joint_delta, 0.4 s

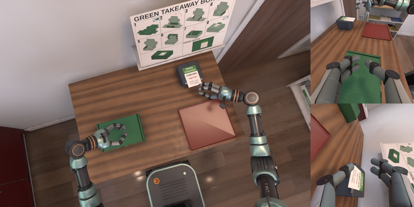R joints 21 27 74 97 -71 -64, 625 -239 134, 47 84 -26, 32 11 94, 38, tips 0 -28 146, 12 28 146, -12 27 147. L joints 17 28 97 83 -93 27, 517 192 147, 14 -82 -56, -99 -17 1, 10, tips 0 14 146, 12 -13 147, -12 -13 147. Torso joints 753. Base. Camera 407 60 1147, 20 -5 -98, -25 -97 0

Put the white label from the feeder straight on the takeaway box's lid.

R507465367591514249497t500501500i500498500m500500500 L500500499499500500499t500500500i500500500m500500500 B500500500
